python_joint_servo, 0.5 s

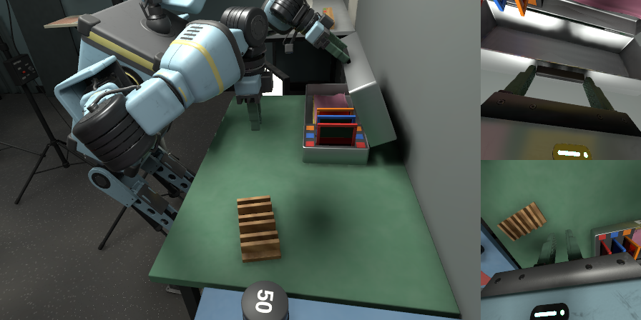R joints 139 57 -83 113 -73 105 -121, 449 -274 193, 5 1 -100, -1 100 1, 20. L joints 125 18 -73 92 47 -92 66, 654 54 242, 77 1 -64, 0 100 2, 90. Torso joints 364. Base. Camera 570 -889 542, -21 78 -58, 98 20 -9
right.servo_j([2.424, 0.987, -1.450, 1.969, -1.278, 1.825, -2.120])
right.gripper.move(0.020)
left.servo_j([2.187, 0.310, -1.267, 1.608, 0.823, -1.609, 1.153])
left.gripper.move(0.090)
torso.move(0.364)
base.move(0.000, 0.000, 0.000)

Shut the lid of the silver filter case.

right.servo_j([2.425, 0.984, -1.450, 1.967, -1.278, 1.826, -2.120])
left.servo_j([2.070, 0.387, -1.310, 1.992, 0.761, -1.765, 1.393])
left.gripper.move(0.081)
